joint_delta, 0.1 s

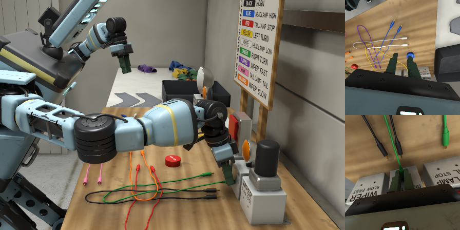R joints 116 43 -78 70 75 -79 26, 691 -355 45, 32 1 -95, 0 100 1, 10. L joints 148 87 -78 124 111 -105 12, 367 392 218, 22 -14 -97, 51 86 -1, 26. Torso joints 337. Base. Camera 446 -1268 519, 8 95 -30, 100 -7 3

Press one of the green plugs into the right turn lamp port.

R500490502482490518496490 L498497498497498501499500 B500500500
